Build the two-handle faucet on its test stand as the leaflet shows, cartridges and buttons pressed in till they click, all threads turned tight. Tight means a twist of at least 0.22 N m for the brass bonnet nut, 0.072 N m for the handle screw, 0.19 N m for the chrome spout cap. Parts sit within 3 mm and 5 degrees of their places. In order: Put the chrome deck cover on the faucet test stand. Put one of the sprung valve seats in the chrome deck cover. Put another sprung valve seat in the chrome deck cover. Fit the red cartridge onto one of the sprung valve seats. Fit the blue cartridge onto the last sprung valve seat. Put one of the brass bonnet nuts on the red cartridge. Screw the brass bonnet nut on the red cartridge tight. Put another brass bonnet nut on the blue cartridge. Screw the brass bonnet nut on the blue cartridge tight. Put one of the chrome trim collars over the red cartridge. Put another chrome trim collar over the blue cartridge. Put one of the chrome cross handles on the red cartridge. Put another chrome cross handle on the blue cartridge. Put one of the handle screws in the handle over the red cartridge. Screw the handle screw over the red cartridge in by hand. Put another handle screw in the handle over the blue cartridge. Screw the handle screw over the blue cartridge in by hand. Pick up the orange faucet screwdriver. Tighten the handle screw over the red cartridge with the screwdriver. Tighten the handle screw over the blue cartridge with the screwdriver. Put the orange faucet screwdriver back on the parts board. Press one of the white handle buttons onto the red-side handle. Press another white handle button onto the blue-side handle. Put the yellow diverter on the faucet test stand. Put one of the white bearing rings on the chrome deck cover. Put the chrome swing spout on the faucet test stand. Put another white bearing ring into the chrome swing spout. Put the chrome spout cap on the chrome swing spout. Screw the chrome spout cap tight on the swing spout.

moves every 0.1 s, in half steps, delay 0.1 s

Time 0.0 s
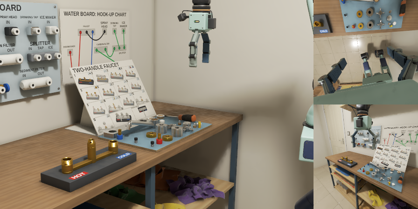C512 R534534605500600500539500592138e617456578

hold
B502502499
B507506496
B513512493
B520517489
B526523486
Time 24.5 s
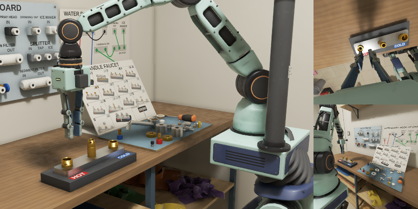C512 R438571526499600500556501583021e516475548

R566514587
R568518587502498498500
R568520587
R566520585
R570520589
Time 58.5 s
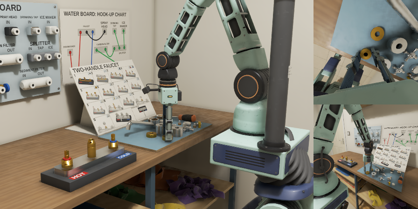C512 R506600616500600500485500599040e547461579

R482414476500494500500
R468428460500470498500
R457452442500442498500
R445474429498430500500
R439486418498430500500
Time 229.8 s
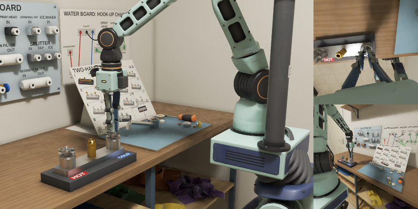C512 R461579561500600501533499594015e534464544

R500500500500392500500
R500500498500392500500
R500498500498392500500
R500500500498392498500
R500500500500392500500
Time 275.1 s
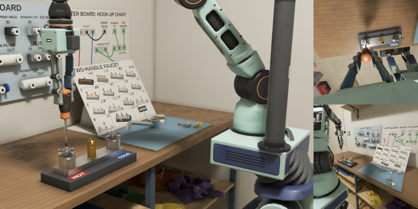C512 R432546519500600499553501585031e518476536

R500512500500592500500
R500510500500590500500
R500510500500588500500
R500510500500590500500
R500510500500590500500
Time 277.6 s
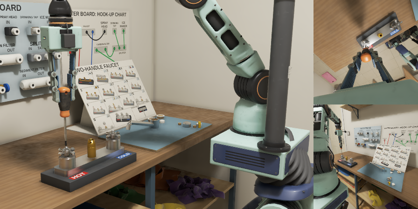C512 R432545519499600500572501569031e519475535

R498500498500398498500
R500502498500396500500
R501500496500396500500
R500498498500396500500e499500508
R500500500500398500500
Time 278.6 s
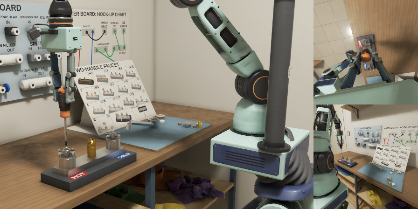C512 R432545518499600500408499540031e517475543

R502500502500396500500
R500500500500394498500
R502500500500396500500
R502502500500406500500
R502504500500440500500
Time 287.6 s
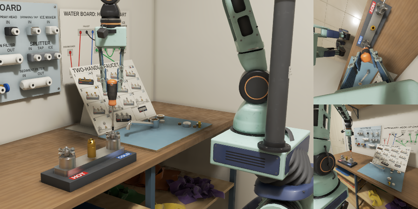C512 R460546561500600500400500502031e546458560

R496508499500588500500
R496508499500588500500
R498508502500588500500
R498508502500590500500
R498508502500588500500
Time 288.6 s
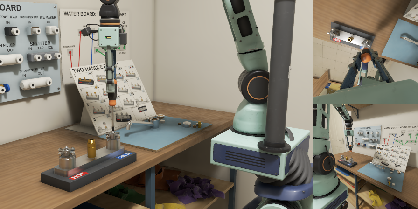C512 R460546561500600499510501600031e545458557

R500508502500590500500
R500508500502588500500
R500508498502590500500
R500508502500588500500
R500508502500588500500
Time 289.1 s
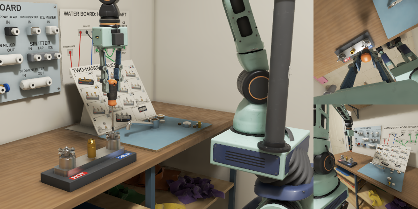C512 R460546562500600500580500560031e545459556

R500508502500590500500
R500510498502590500500
R500508498502590500500
R500508500500588500500
R502508500500588502500
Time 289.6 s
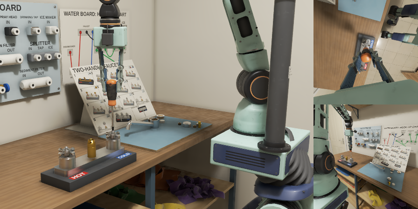C512 R460546562501600500598499481031e545459555

R504508501500588502500
R500508498502590500500
R498508500500590498500
R500508500500578500500
R500508500500544500500
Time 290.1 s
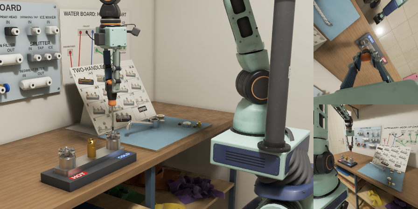C512 R461546562501600499554499416031e546458554

R498508498502516500500
R498508498
hold
R500498500
R500492500
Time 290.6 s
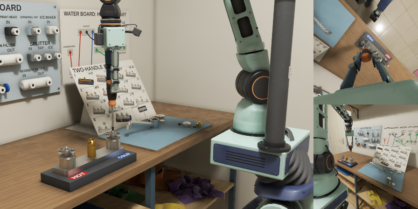C512 R461546561500600500542500409031e546458553

R498488500500486500500
R498492500500448500500
R497498504498414500500
R499500504498398500500
R502500502498398502500
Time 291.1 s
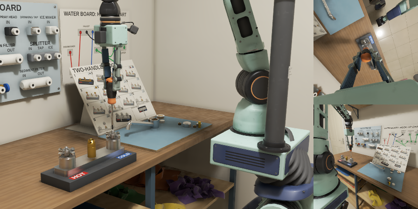C512 R460544562501600500578499437031e546458554

R500500500500398502500
R496500499500396500500
R498500498500396500500
R498500502498396500500
R498498502498394500500
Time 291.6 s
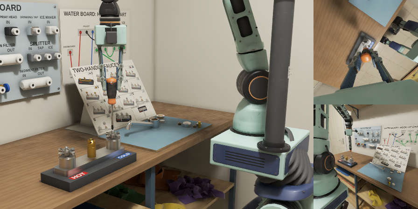C512 R460544562500600500596500529031e546458556

R498500498500396500500
R498500498500396500500
R499498496500396500500
R498500500498396500500
R501500496500396500500
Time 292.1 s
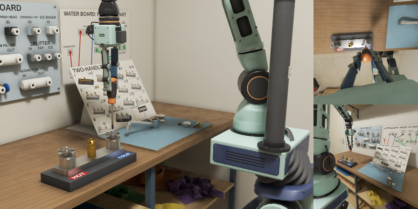C512 R460544561501600500528500596031e545459557

R502500498500398502500
R502500498500396502500
R500500500498396500500
R501500496500396498500
R503500496500396500500
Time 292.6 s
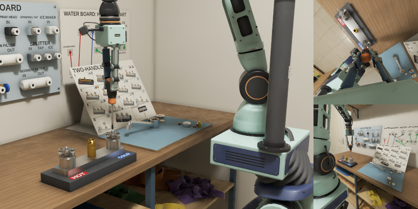C512 R460544561500600500436500577031e546458559

R502498498500396500500
R502498502498396500500
R500500502498396500500
R504500501500396502500
R504502499500410502500
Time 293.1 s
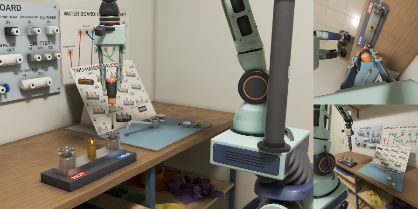C512 R460544561500600500401500490031e546458561

R500506498500448500500
R500508502500484500500
hold
R500500500500500500500
hold
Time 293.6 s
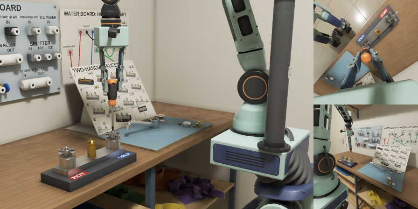C512 R461546561500600500409500458031e547458562

hold
hold
R500504498
R500508500500512500500
R498510500500544500500
R498510500500574500500
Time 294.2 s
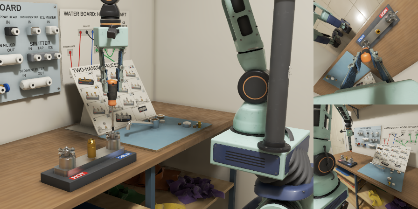C512 R461546561500600500408500461031e546458562

R498510500500588500500
R498510500500590500500
R498508500500590500500
R498508500500590500500
R498508502500592500500
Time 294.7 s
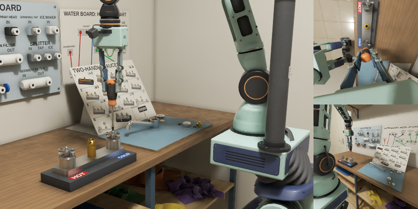C512 R460546561500600500407500536031e546459560

R498508502500590500500
R498510502500590500500
R498510502500588500500
R498508502500590500500
R498508502500592500500
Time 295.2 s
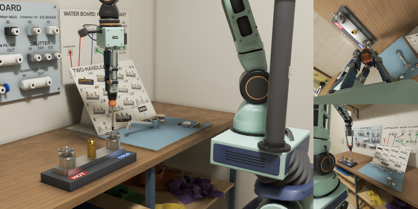C512 R460546561501600500464500593031e545459559

R498510502500590500500
R502510502500590502500
R502510502500590502500
R500510502500590500500
R500510502500590500500
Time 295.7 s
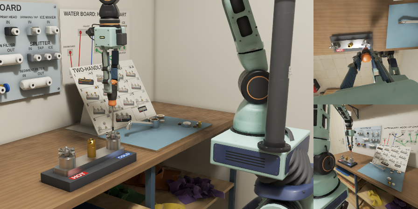C512 R460546562500600500546500589031e545459558

R500508502500592500500
R500508500502592500500
R500508498502590500500
R502508502500590500500
R504508501500590502500
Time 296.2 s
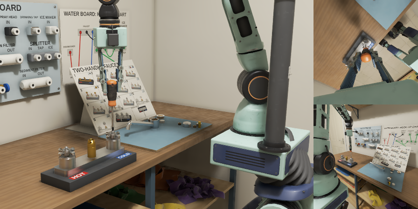C512 R460546562501600500597499524031e545459556

R500508500500590500500
R500508498502590500500
R500508500500590500500
R500508500500588500500
R500508500500590500500
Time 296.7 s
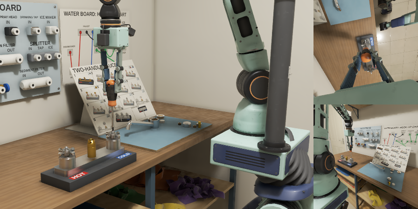C512 R461546562500600500583500444031e546458555

R501508496502578500500
R500508500500544500500
R500508500500516500500
hold
hold
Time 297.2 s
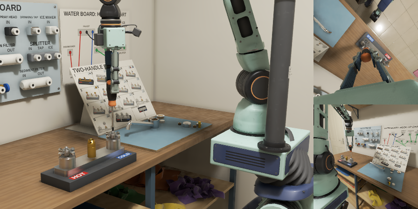C512 R461546562501600500542499409031e546458554

R498494500
R498488500500492500500
R502490500500456502500
R501496504498418502500
R497498504498400500500
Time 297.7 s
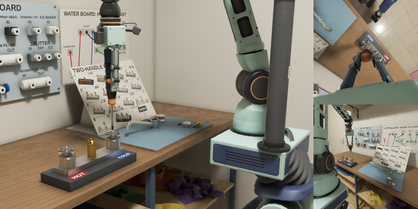C512 R461545561500600500555500416031e547458554

R496500499500396498500
R498500500500396500500
R498500502498396500500
R498500502498398500500
R496500497500398500500
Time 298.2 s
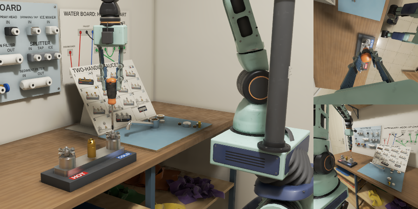C512 R460545562500600499600500497031e546458556

R500500498500396502500
R500500500498396502500
R498500500498396500500
R498500498500398500500
R500500498500396500500
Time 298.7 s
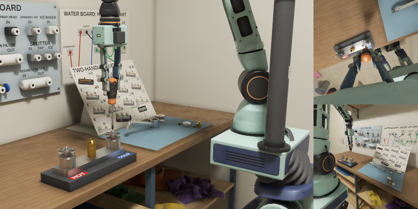C512 R460545562500600499558501581031e545458558

R500498498500396500500
R501500496500396500500
R501500496500398500500
R500500500498396500500
R500500500498396500500
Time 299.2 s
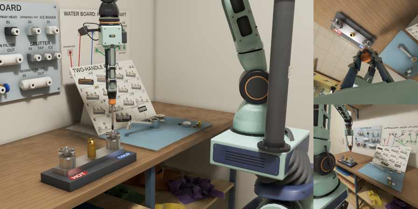C512 R460545561500600500465500593031e546458559

R500500498500396500500
R504498499500398502500
R506500499500394502500
R502500500498396500500
R500498498500396500500
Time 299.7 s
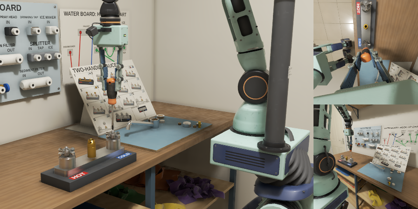C512 R460545561500600500403500523031e547458561

R500500500500402500500
R502504500500440500500
R500508500500480500500
R500506500
hold
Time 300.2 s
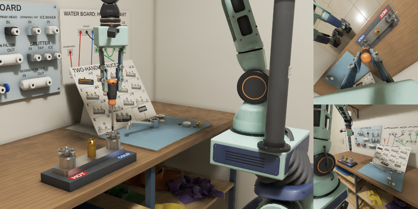C512 R460546561500600500409500458031e546458562

hold
R500502500
R500506500
R500508500500520500500
R498508500500556500500
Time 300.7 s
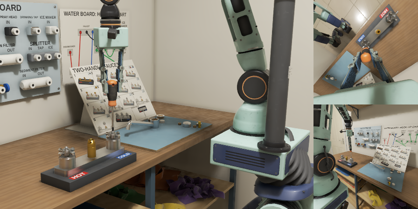C512 R461546561500600500408500460031e546459562

R498508500500580500500
R498510500500588500500
R498508500500588500500
R498508500500592500500
R498508500500590500500
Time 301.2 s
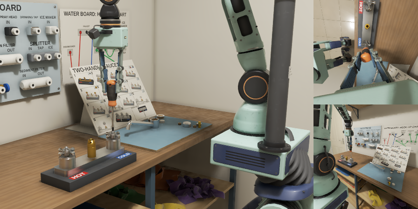C512 R460546561500600500406500533031e546459561

R498508500500590500500
R498508502500590500500
R498510502500590500500
R498508502500592500500
R498508502500590500500
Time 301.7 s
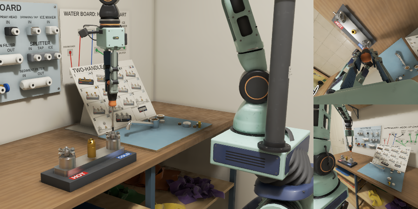C512 R460546561500600500462500592031e545459560

R498508502500590500500
R498508502500592500500
R498510502500578500500
R502508500500554502500
R502508500500536502500
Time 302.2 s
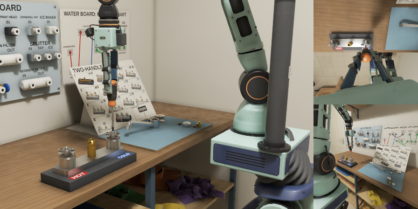C512 R460546561501600500536500593031e545459559

R498508500500530500500
R498510500500532500500
R498508500500532500500
R498500500500490500500
hold
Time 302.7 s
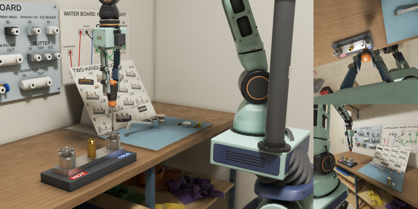C512 R460546561501600500558500581031e545459558

hold
hold
hold
R500488500
R501476506
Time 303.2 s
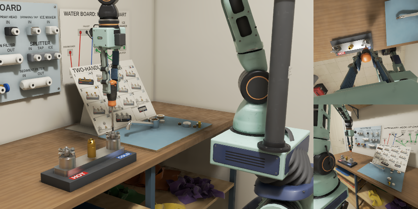C512 R460546561501600500550499586031e545459558

R513470529501502504500
R525474553503502507500
R537488576505500509500
R541506590506502509500
R546514597508502510500
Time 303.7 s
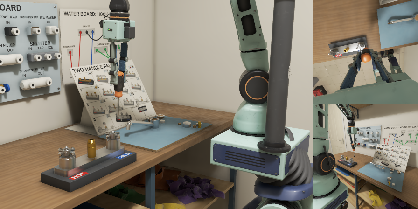C512 R466541574495600503551500586031e553456559

R548514596508502512500
R548512596508502512500
R545512599506502509500
R543512599506502509500
R544514597508502510500
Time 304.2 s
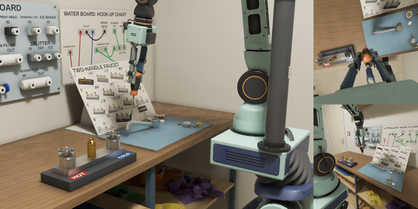C512 R478545601485598509553501585031e565454559

R548512596508502512500
R548512596508502512500
R546514597508502512500
R544512597508502510500
R544514595508502510500
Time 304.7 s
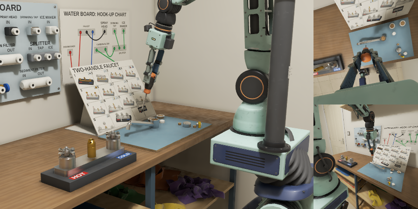C512 R491549627474595516554501584031e570454560

R546512597508502510500
R548514598508502512500
R546514597508502512500
R544514597508502510500
R546512597508504510500
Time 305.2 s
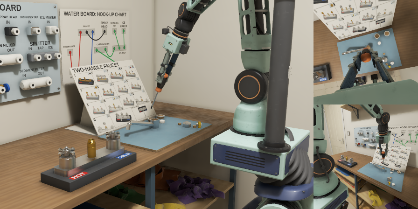C512 R504552654465591522555501583031e566455566

R546514595508504512500
R548514596508502512500
R545514599508502510500
R544518597508502510500
R540536586508502510500
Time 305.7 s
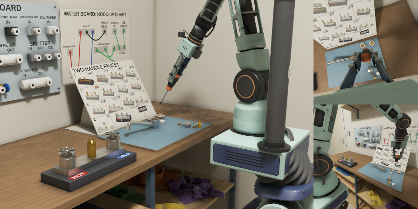C512 R516556681457586529557501582031e559459580

R533558567508502510500
R519574542e488528559
R509578518e486526546
R500560502
R501536496
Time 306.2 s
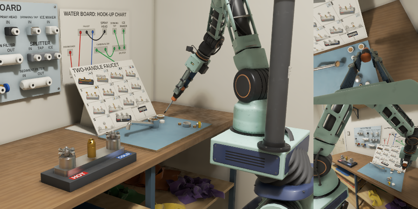C512 R522573694453582533557500582031e556466598

R501522494498500498500
R505520495497500495500
R510528490490500486500
R517536487483500479500
R519540487482500476500
